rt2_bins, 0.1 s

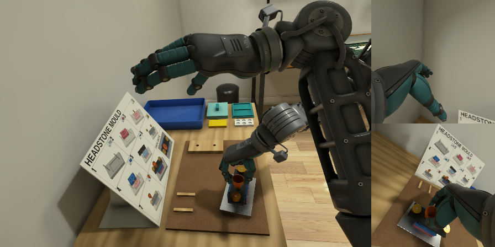R 444 -114 923, 0 0 -100, 98 -19 0, 29, tips 15 24 124, 24 67 126, 6 68 125, -10 43 56. L 558 30 1296, 81 -15 -57, -52 -64 -57, 96, tips 15 12 123, 21 -106 124, 4 -106 125, -13 -107 122. Camera 465 371 1435, 18 -83 -53, -98 -14 -13

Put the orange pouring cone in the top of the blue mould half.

0 128 128 127 128 128 128 218 128 128 128 128 128 128 128 128 128 128 128 128 128 128 128 128 128 128 0 128 128 128 128 128 128 128 128 128 128 128 128
